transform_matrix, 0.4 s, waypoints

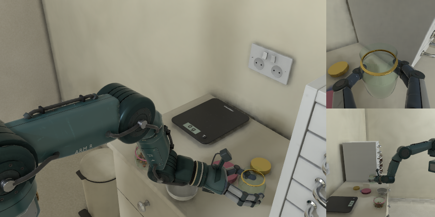R 567 397 69, 96 4 -26, 5 -100 4, 53, tips 0 -36 121, 10 31 123, -10 32 123. Camera 409 -179 681, -9 82 -57, 99 11 0
matrix: 0.258 0.052 0.965 0.567 0.050 -0.998 0.040 0.397 0.965 0.038 -0.260 0.069; gripper: 0.053; thumb: 0.000 -0.036 0.121; index: 0.010 0.031 0.123; middle: -0.010 0.032 0.123

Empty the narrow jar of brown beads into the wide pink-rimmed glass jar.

matrix: 0.257 0.050 0.965 0.572 0.034 -0.998 0.043 0.394 0.966 0.022 -0.258 0.037; gripper: 0.039; thumb: 0.000 -0.001 0.111; index: 0.010 0.001 0.114; middle: -0.010 0.002 0.114
